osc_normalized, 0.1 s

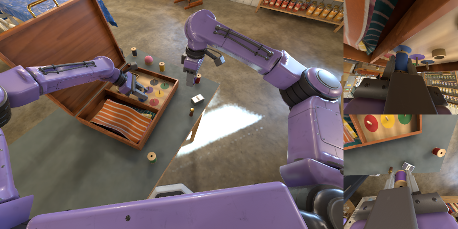R 543 -143 162, 0 0 -100, 85 -52 0, 30. L 591 68 54, 0 -63 -77, 100 -3 2, 31. Base. Camera 119 -8 583, 53 -6 -84, -12 -99 0

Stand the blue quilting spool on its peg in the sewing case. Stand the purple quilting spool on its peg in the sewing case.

[0.000, 0.000, 0.000, 0.000, 0.000, 0.000, 0.46, -0.006, 0.002, -0.007, 0.000, 0.000, 0.000, 0.43, 0.000, 0.000, 0.000]
